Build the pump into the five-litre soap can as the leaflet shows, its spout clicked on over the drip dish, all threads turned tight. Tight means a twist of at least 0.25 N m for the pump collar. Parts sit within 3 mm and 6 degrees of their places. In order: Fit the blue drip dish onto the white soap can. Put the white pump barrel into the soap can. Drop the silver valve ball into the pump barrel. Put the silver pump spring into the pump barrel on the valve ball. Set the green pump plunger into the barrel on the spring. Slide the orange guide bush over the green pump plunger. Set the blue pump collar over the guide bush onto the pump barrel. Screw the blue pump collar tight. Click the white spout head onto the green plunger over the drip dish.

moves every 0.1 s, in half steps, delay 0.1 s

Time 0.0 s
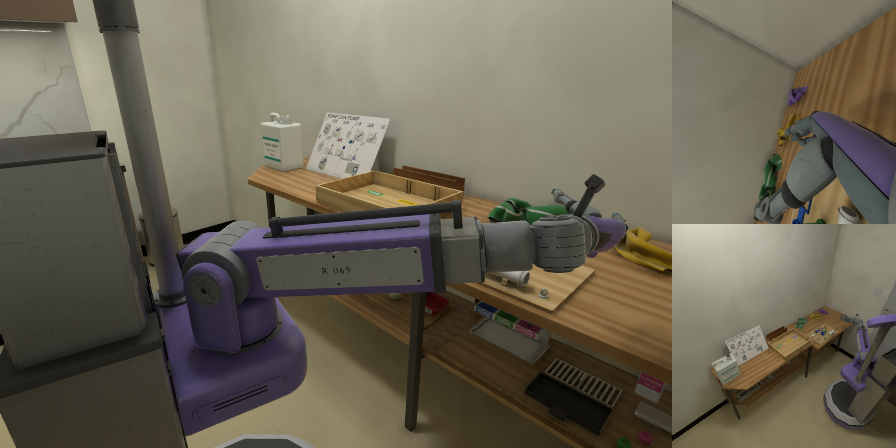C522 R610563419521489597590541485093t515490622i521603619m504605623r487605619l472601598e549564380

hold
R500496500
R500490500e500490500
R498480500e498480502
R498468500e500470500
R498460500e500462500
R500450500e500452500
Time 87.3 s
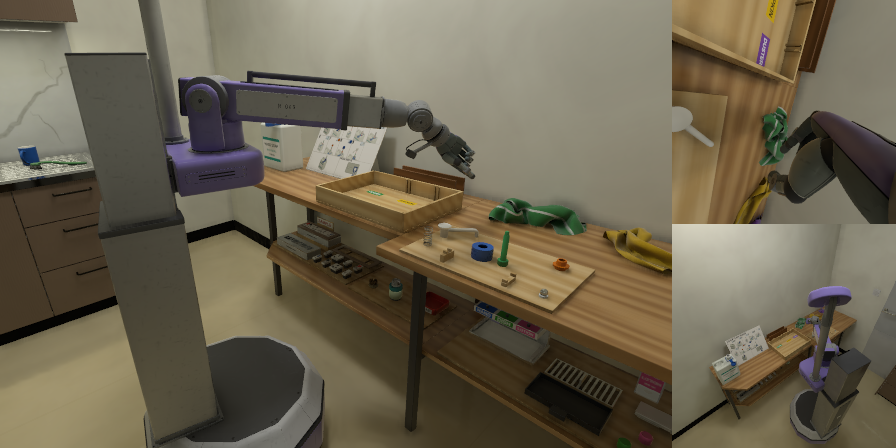C522 R591575516565561455533530590013t515525622i515570623m506536587r491531579l482532571e527530514

R523526314512510492500
R519532314512510490500
R517538316514510486500
R513554324514508484500
R511572336512506484500
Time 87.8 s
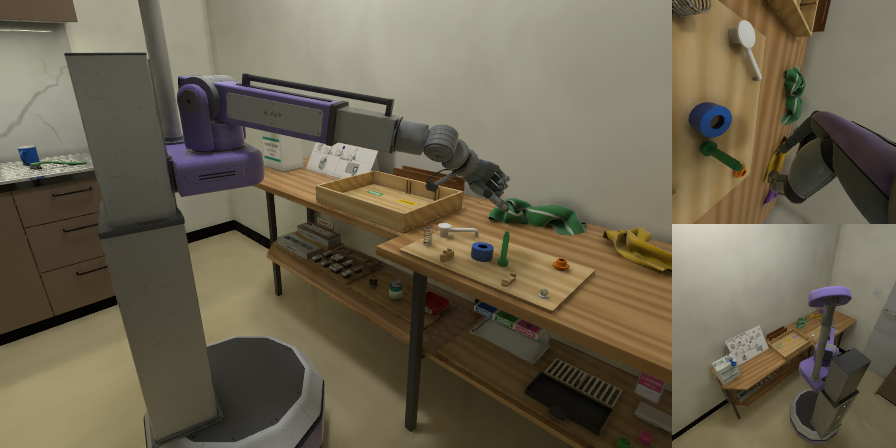C522 R597582469566562457542516589013t515525622i515570623m506536587r491531579l482532571e531539474

R509588358512506486500
R507594380510506488500
R505582412508506490500
R504560440506504494500
R502534468
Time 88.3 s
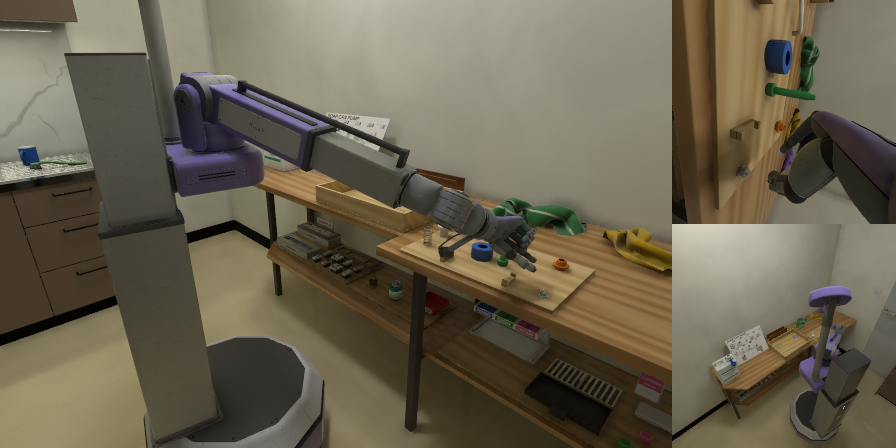C522 R599603436571558460547502588013t515525622i515570623m506536587r491531579l482532571e532562443

R500516486
hold
hold
hold
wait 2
R498498504500500498500
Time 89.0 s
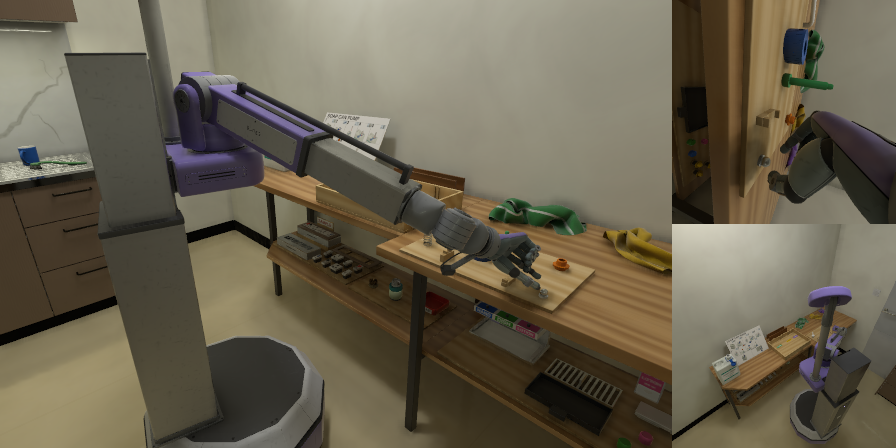C522 R600607431571558461548500588013t515525622i515570623m506536587r491531579l482532571e533567439

R498498506
hold
R498498502
hold
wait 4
R506506498
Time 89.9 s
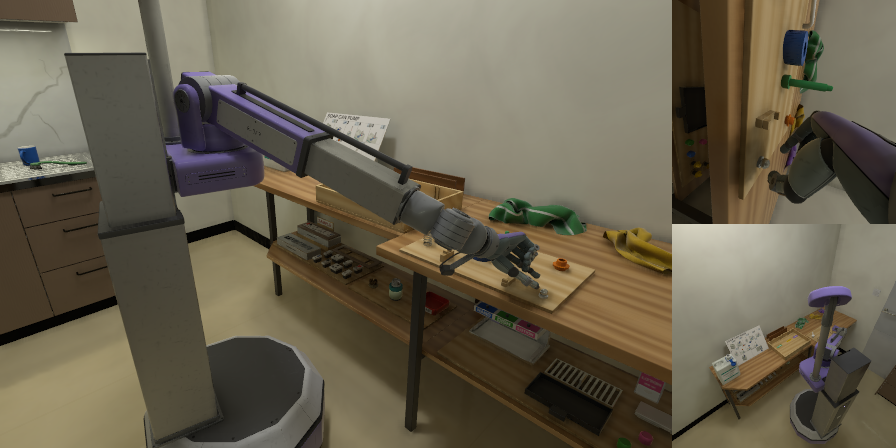C522 R599607432572557461548500588013t515525622i515570623m506536587r491531579l482532571e532567440

R512514494
R518526490
R520530488t500502500i500502500
R516524492t500503500i500499500
R508512496
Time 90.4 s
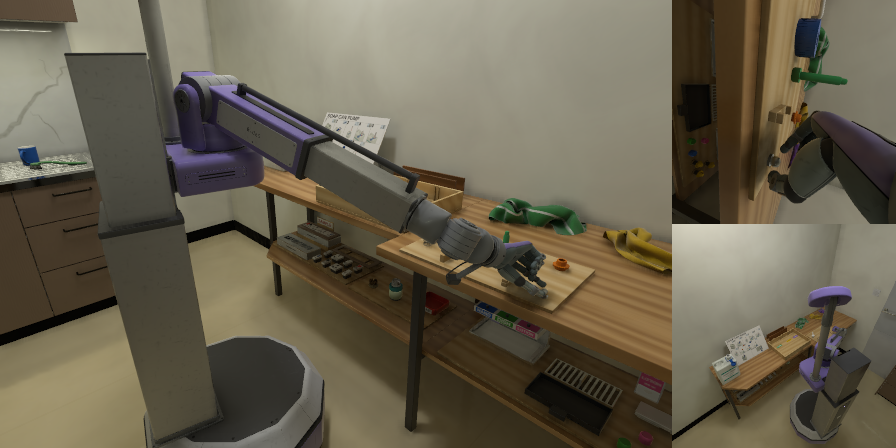C522 R603613430572557461548500588013t515526622i515571623m506536587r491531579l482532571e535571438

Ri500499500
Ri500498500
Rt500502500i500497500
Rt500504500i501494500
Rt500504500i501492499
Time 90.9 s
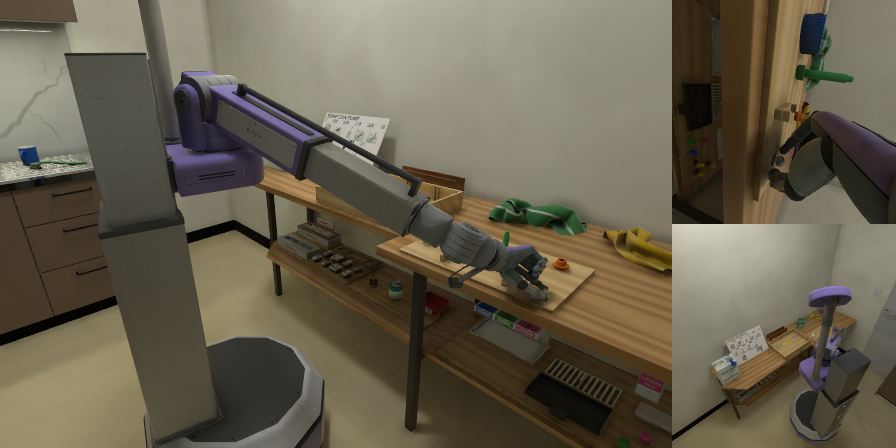C522 R604614429572557461548500588008t515529622i515567623m506536587r491531579l482532571e537573437

Rt500504500i500498500
Rt500504500i500499500
Rt500504500
Ri500497499
Rt500503499m500500499r500500499
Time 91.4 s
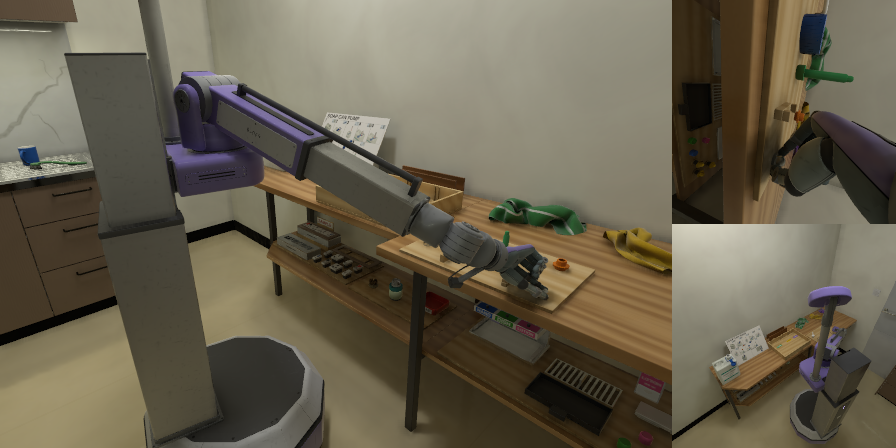C522 R604614429572557461548500588001t515534622i516563622m506536587r491531579l482532571e537573437

R500498502t501508496i501491498m500499497r500499496l501500497
Rt501514494i502486497m500498496l502499496
Rm500498496r500499496
R500494500i502486496m500498496r500499496l502499496
R500486500t501514495i502486496m500498496r500499496l501499496
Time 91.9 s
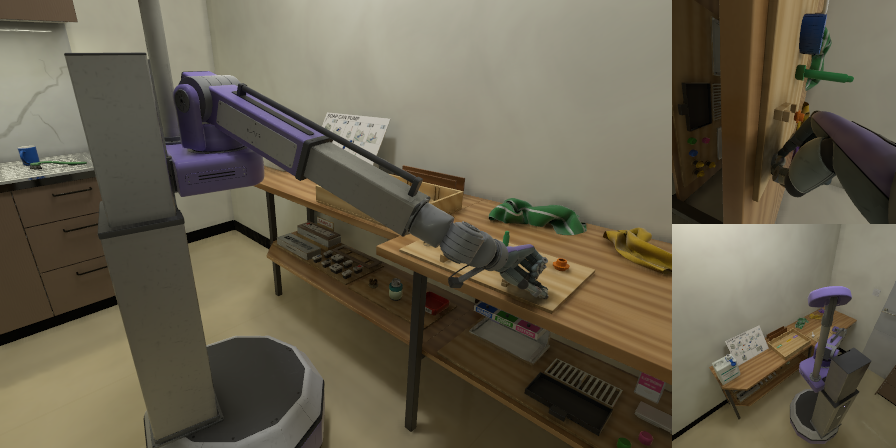C522 R604614430572557461548500588000t515535621i516561622m506534583r491530575l483531566e537573437

R498468500m500499496r500499496l501499496
R498454502m501499496r500499496l501500496
R498442502t502515495m501499496r500499496l501500497
R500442502m500499496r500499496l501500497
R498456500m500499496r500499496
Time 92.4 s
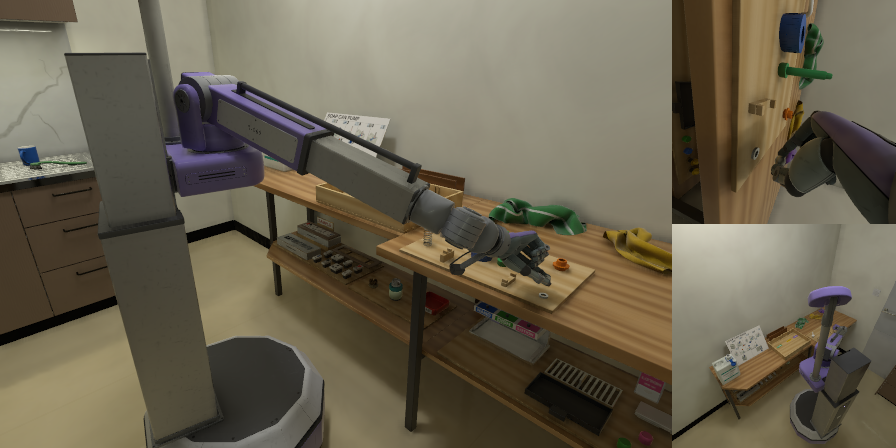C522 R604604429572557461548500588000t515535621i516561622m507532576r491529570l484530560e536566437

R500476500m500500496r500500496l500501498
R500488500
Rm500500497r500500497l500501499
R498498502
Rm500501498r500500497
hold
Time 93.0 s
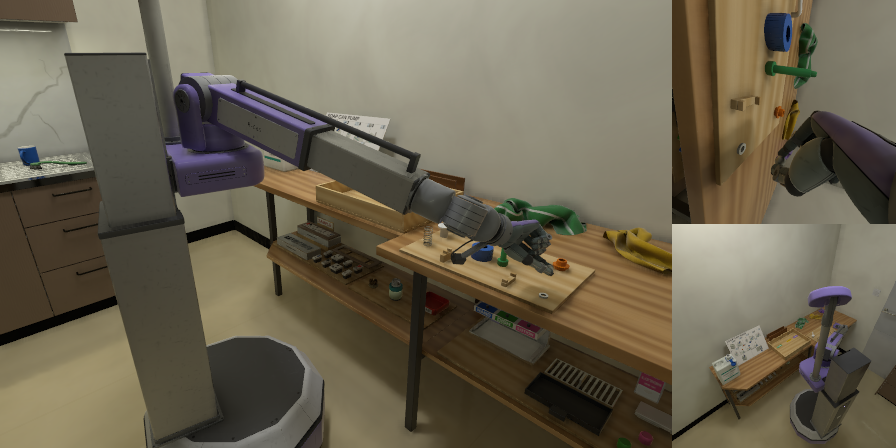C522 R604600429572557461548500588000t515535622i516561622m507532571r492528565l483531557e536561437

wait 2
R496492512
R494482528498496500500
R490466560498494498500
R487452588498490498500
R481438620498486496500
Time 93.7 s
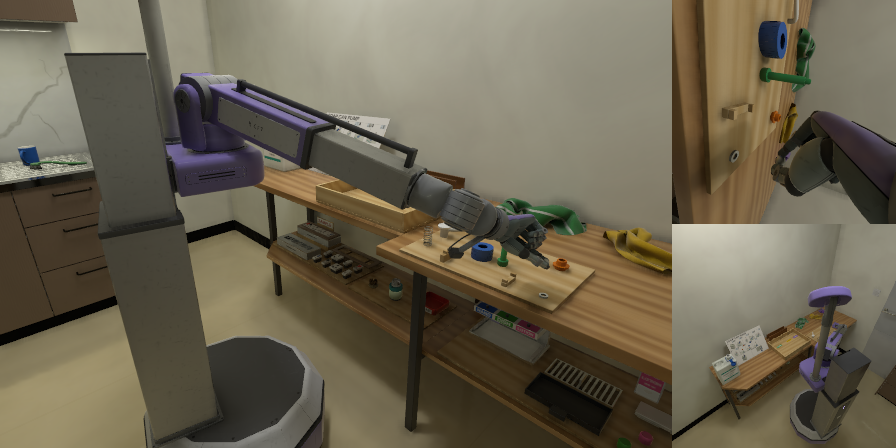C522 R603597435573557462547500589000t515535622i516561622m507533570r492528565l483531556e535558442

R477434640498482496500
R477440658500480496500
R477448664500478498500
R475458666500476500500
R471466670502474500500
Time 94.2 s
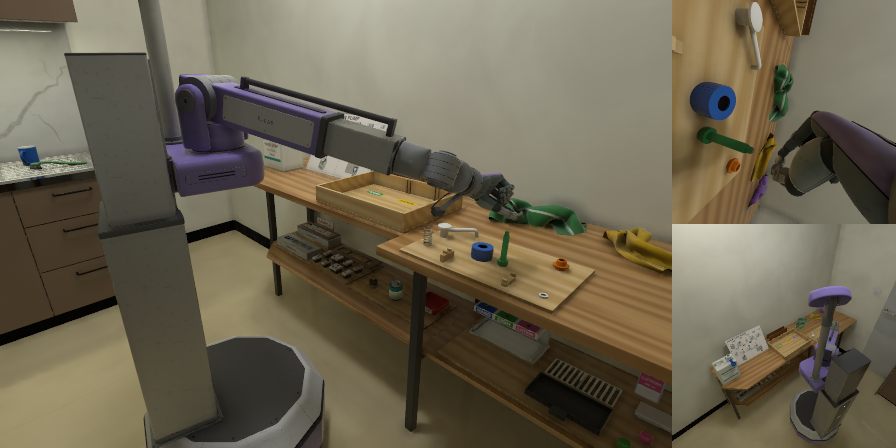C522 R598582470579554472534501594000t515535622i516561622m507533570r492528565l483531556e529546467

R471470670502474500500
R469472670502474498500
R465474670502472498500
R461474670502472500500
R459476666502472500500
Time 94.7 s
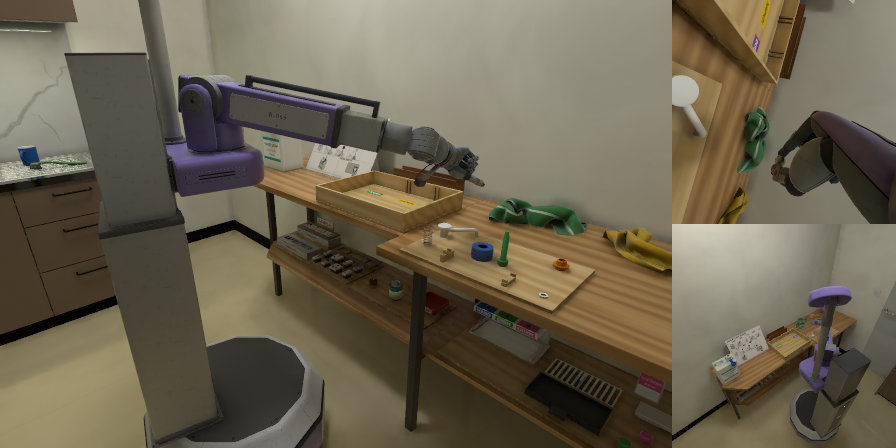C522 R591575513583554489513500599000t515535622i516561622m507533570r492528565l483531556e524540495

R455476668500470500500
R449478664500470498500
R445478662502470498500
R441478662502468498500
R437478660502468500500
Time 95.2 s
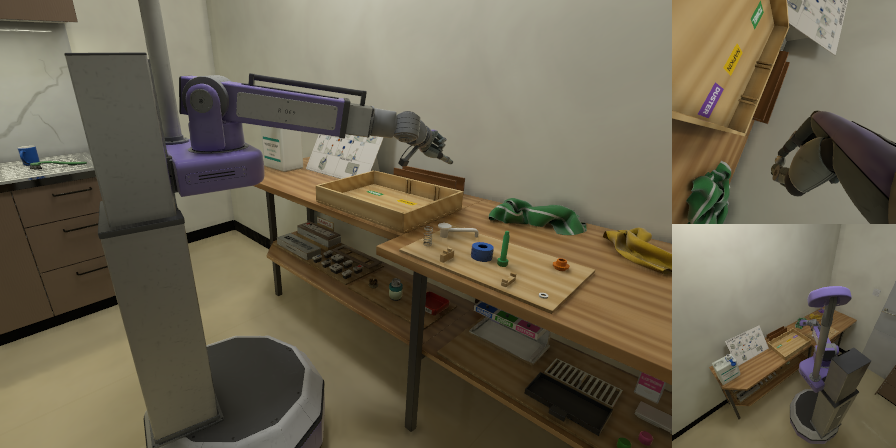C522 R580569554584554508490501599000t515535622i516561622m507533570r492528565l483531556e518535522

R431478658502468500500
R427480656502468500500
R423480654502468498500
R419480652502468498500
R413478647502468498500
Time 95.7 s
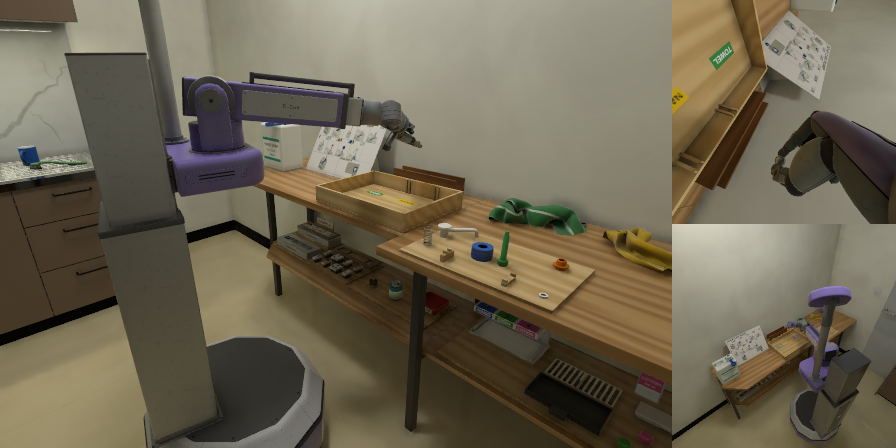C522 R563564595579553530464501593000t515535622i516561622m507533570r492528565l483531556e511531547

R409478645504468498500
R403478645504468498500
R401478641502468500500
R397478637502468500500
R393478635504468500500
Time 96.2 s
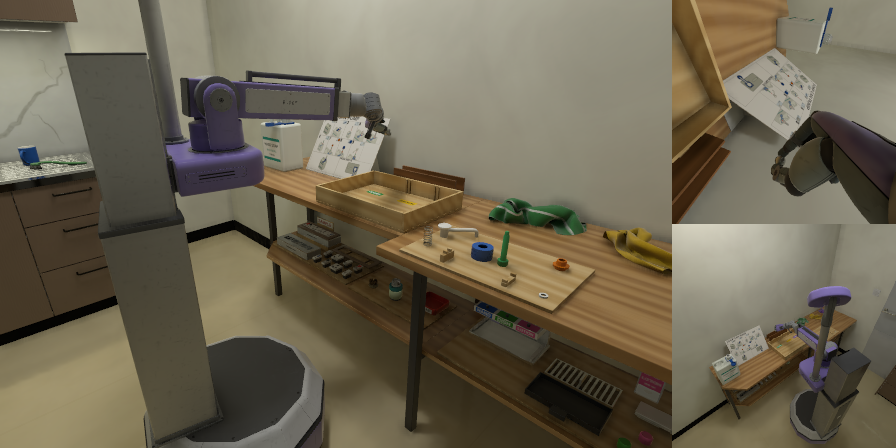C522 R540559631570552549442501581000t515535622i516561622m507533570r492528565l483531556e502527572

R387478631504468498500
R387476627502468498500
R383476625502468500500
R379476623504468500500t503514495
R375474619504470500500
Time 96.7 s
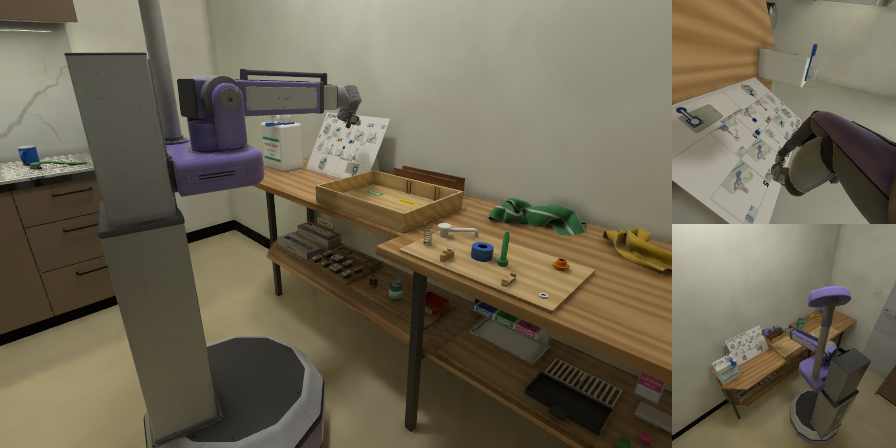C522 R512554665556550566423501564000t515535622i516561622m507533570r492528565l483531556e490524597

R375472615504470500500
R373472613504470500500
R371472613504470500500
R369468611502472500500
R367466609502472500500
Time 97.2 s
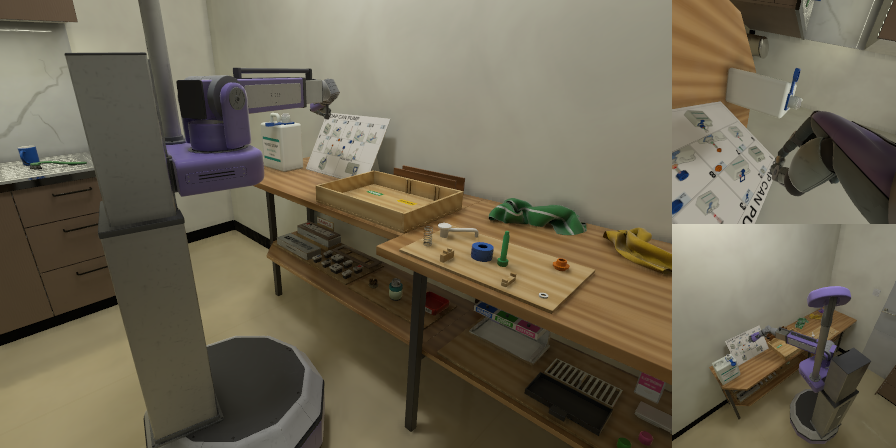C522 R480548694538549579410500543000t516535622i516561622m507533570r492528565l483531556e475520622

R367470607502474500500
R369474607502474500500
R381484599502478500500
R391496591500480502500
R416510569498484502500
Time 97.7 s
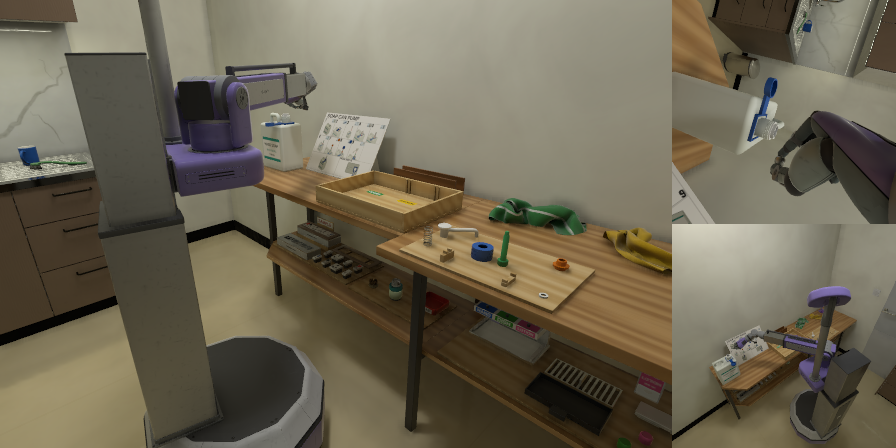C522 R448542721521548585403501524000t516535622i516561622m507533570r492528565l483531556e457514649

R444514546496488502500
R470512524
R486506512
hold
hold
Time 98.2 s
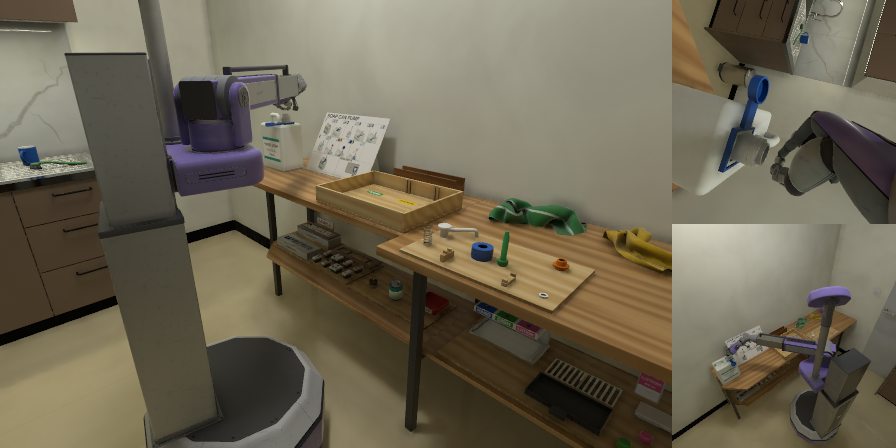C522 R434545732514550585401500516000t516535622i516561622m507533570r492528565l483531556e449516662

hold
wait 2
R502498496
R502498494
hold
hold
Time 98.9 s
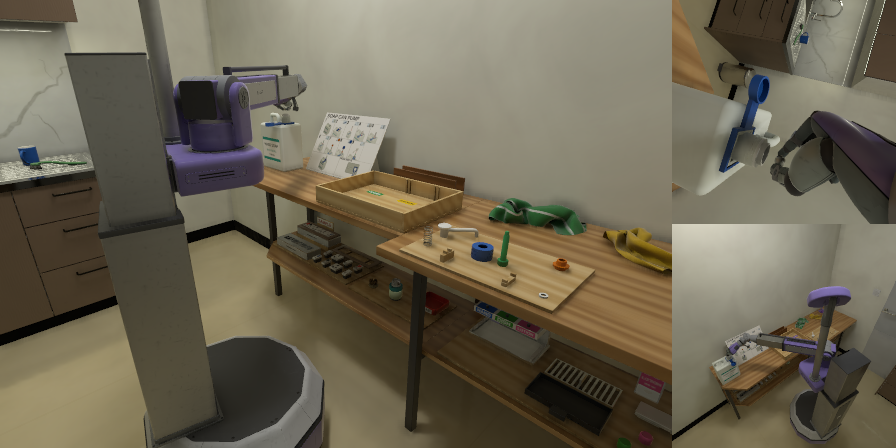C522 R435545732514550585401500516000t516535622i516561622m507533570r492528565l483531556e450516662

Rt500514495
hold
hold
hold
hold
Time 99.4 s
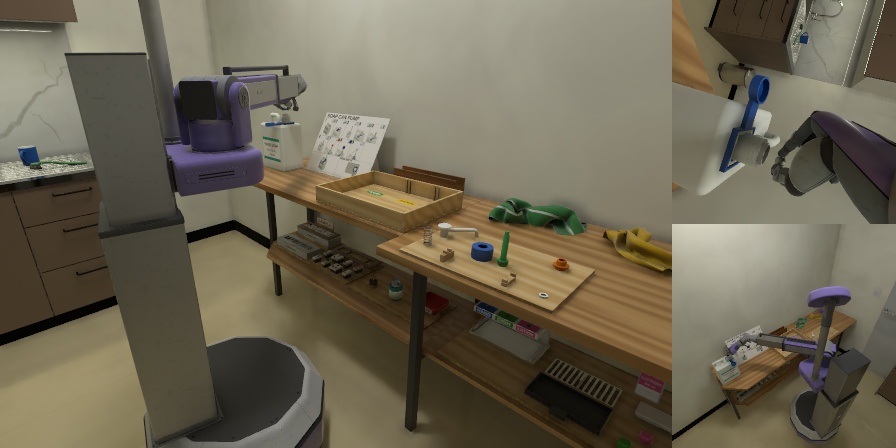C522 R435545732514550585401500516000t515535622i516561622m507533570r492528565l483531556e450516662

hold
R500500498
R500504498
R498512496
R498514496
R498512496
Rt502511496i502489497
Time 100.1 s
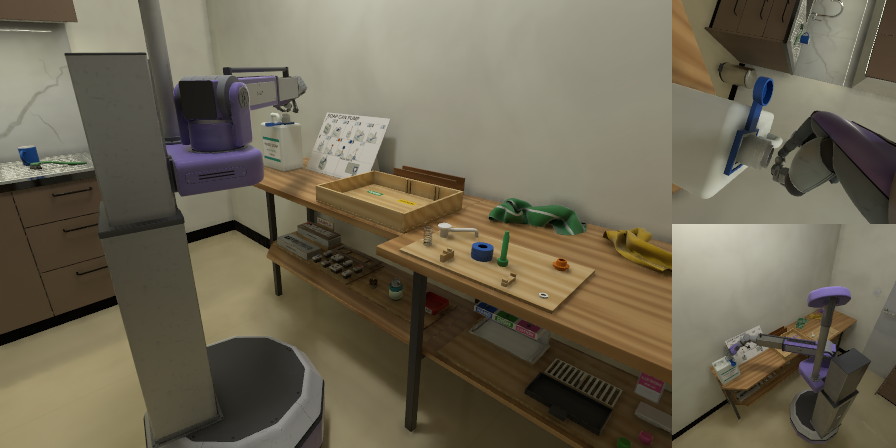C522 R434547732514550585401500516000t515535622i516561622m507533570r492528565l483531556e449518662

R500500498t501504499i501496499r500500499
R500498498t500499500i500501500r500500501
Rr499500500
Rt500499500r500500499
Rt500499500i500501500r500500499
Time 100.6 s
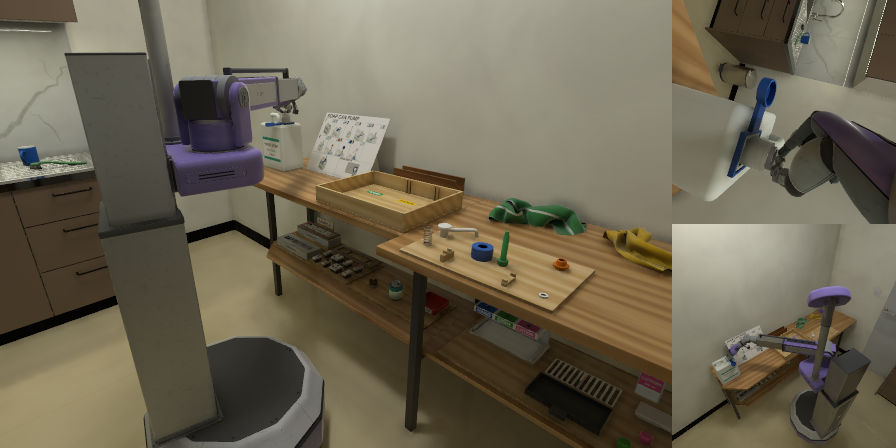C522 R434548732514550585401500516000t515533622i516563622m507533570r492528565l483531556e449519662

Rt500497500i499503501
Rt500493500i499506501m500500504r500500503l500499503
Rt500494500m500501506r500501505l500500505
Rm499502511r500501505l500501509
Rt500499500m499501506l500501506
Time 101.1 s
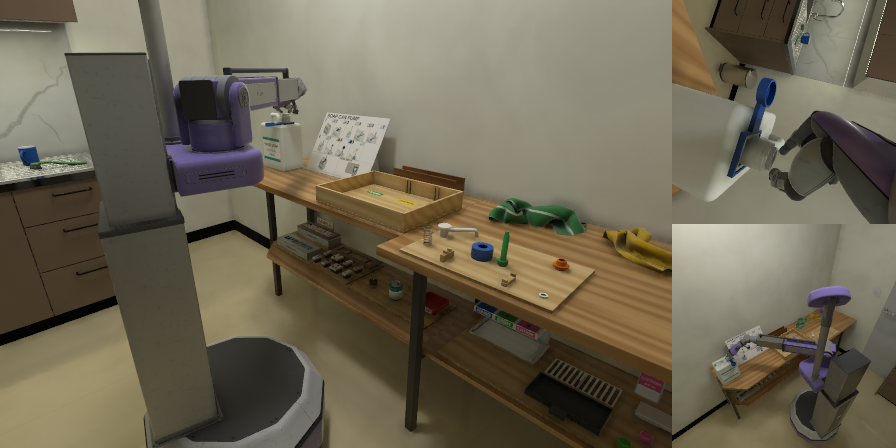C522 R434548732514550585401500516008t515528622i515568623m507533573r492529568l483530559e449519662

Rm500500507r500501503l500500506
Rm500501506r500501503l500500505
Rr499501503
Rr499501503
Rm500502502r499501503l500501502
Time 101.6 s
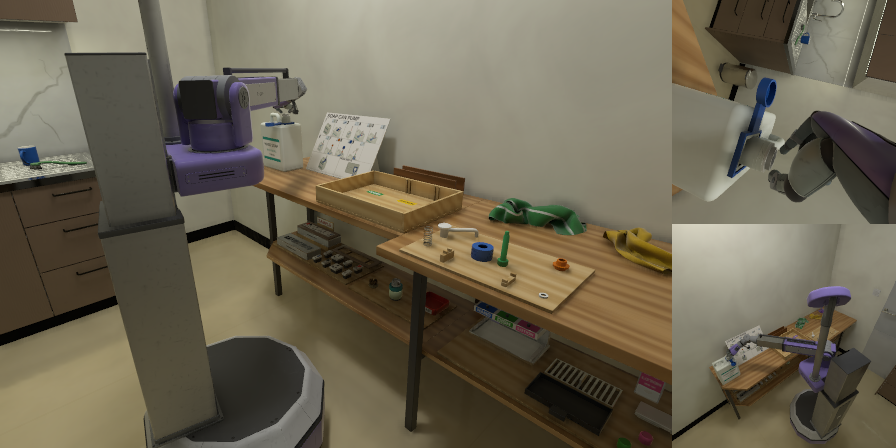C522 R434548732514550585401500516010t515526622i515569623m506535585r492530575l482531567e449519662

Rl500501502
Rr500500501l500501502
Rl500501502
hold
R500494496
R502490494
R508482488
R520474482
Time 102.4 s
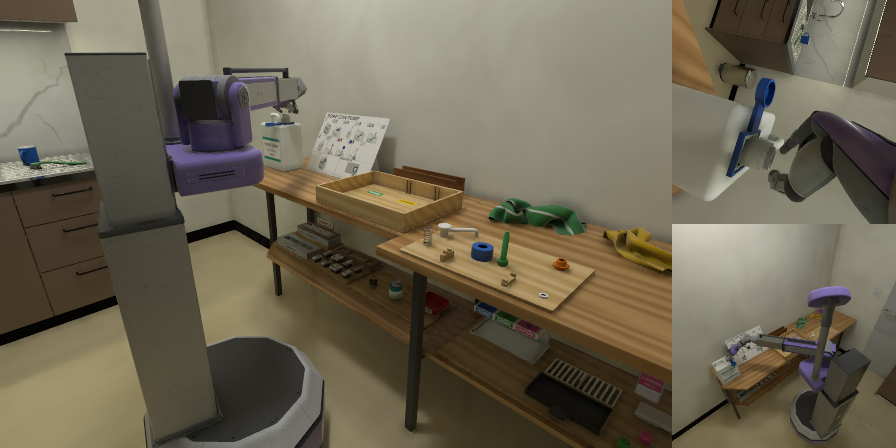C522 R434548732514550585401500516011t515526622i515569623m506537587r491531579l482532570e449519662

R546472476500504498500t500497500i500503500
R576478470500506498500t500494500i500506500
R604490465500508496500
R626506461498510496500
R636516457498512496500
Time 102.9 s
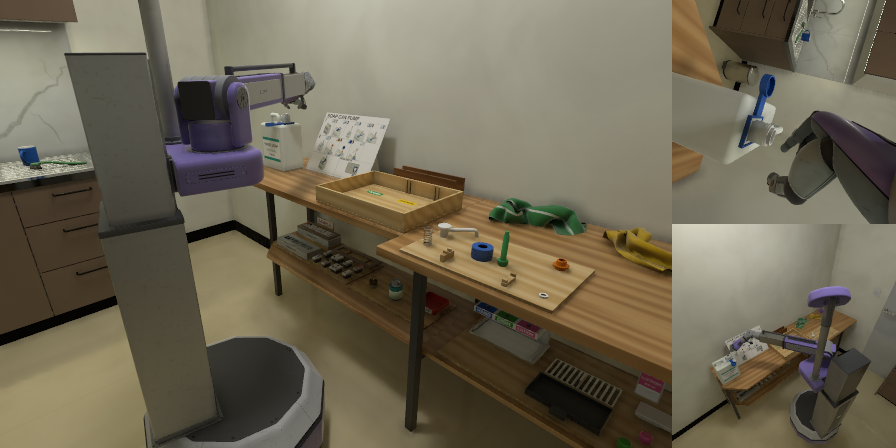C522 R448543726517550585402502519018t515522622i515573623m506537587r491531579l482532570e459514655

R642522449496514496500
R640522441498514496500
R634520433496516498500
R630518425498516498500
R624518419496516498500
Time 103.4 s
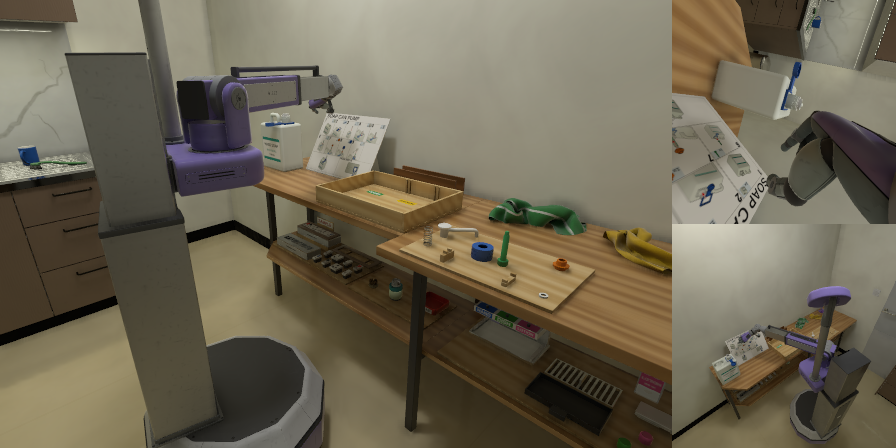C522 R482548712528551581405505530020t515521622i515574623m506537587r491531579l482532570e483518643

R619518411496516498500
R615516405496518498500
R613514399498518498500
R607514395498518498500
R603518389498518498500
